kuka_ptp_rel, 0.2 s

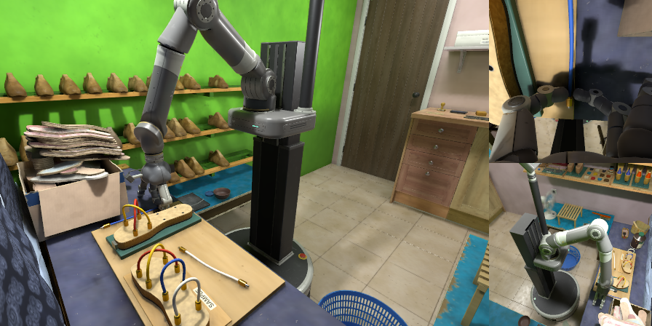R joints -9 50 -19 117 49 27 31, 509 -42 15, 1 7 -100, -8 -99 -7, 7, tips 0 -16 158, 30 125 157, 0 15 160, -30 121 160. Torso joints 798. Base. Camera 861 732 498, -66 -66 -36, -71 70 3

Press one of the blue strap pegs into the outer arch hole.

PTP_REL {A1 0.02, A2 -0.04, A3 -0.05, A4 0.00, A5 -0.07, A6 0.07, A7 -0.02}
GRIP(4.5)
SET_thumb({thumb_x 0.0, thumb_y 1.7, thumb_z -0.6})
